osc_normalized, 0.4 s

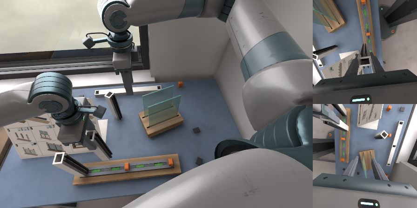R 511 -148 376, 0 0 -100, 91 -42 0, 52. L 415 48 291, 0 0 -100, -90 43 0, 40. Base. Head -30 54. Camera 120 -37 806, 51 -29 -81, -50 -87 0

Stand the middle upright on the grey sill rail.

[-0.001, -0.007, 0.000, 0.000, 0.000, 0.000, 0.19, -0.303, -0.245, -0.071, 0.006, -0.010, 0.017, 0.54, 0.000, 0.000, 0.000, 0.000, 0.000]
